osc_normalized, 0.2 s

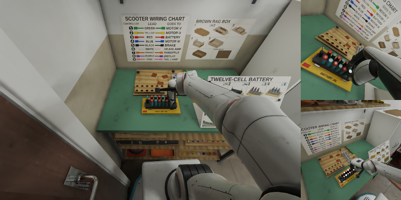R 494 -1 89, 2 -1 -100, 100 -10 2, 8, tips 22 52 176, 34 81 178, 9 82 178, -14 61 80, -31 59 73. Base. Camera 19 152 635, 66 -3 -75, -5 -100 0

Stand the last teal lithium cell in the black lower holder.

[0.002, 0.002, 0.001, 0.000, 0.000, 0.000, 0.85, 0.000, -0.025, 0.006, 0.000, 0.013, 0.007, 0.000, 0.019, 0.006, 0.000, 0.000, 0.000, 0.000, 0.000, 0.000, 0.000, 0.000, 0.000]
